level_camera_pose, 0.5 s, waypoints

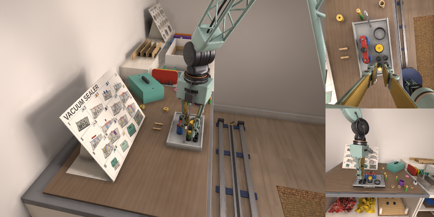R 130 589 736, 0 100 -1, 89 0 -45, 23. Base. Camera 674, 1 55 84, 100 -2 0
R532647434500600499589500455023 B500500500

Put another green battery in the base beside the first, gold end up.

R532625437500600499589500455030
